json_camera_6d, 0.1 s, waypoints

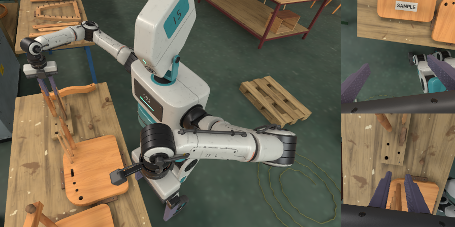R -606 -107 1067, -10 67 74, 92 -22 32, 30. L -50 228 588, -9 66 74, -62 -62 48, 128. Base. Camera 1111, 9 -67 -74
{"right": {"position": [-0.606, -0.107, 1.067], "rotation": [-0.375, -0.712, 0.593, 0.922, -0.219, 0.320], "gripper": 0.030}, "left": {"position": [-0.050, 0.228, 0.588], "rotation": [-0.780, 0.413, -0.469, -0.618, -0.623, 0.480], "gripper": 0.128}, "base": [0.000, 0.000, 0.000]}

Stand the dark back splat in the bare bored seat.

{"right": {"position": [-0.640, -0.169, 1.123], "rotation": [-0.372, -0.714, 0.593, 0.923, -0.220, 0.315], "gripper": 0.030}, "left": {"position": [-0.049, 0.228, 0.588], "rotation": [-0.780, 0.413, -0.470, -0.618, -0.622, 0.480], "gripper": 0.128}, "base": [0.000, 0.000, 0.000]}
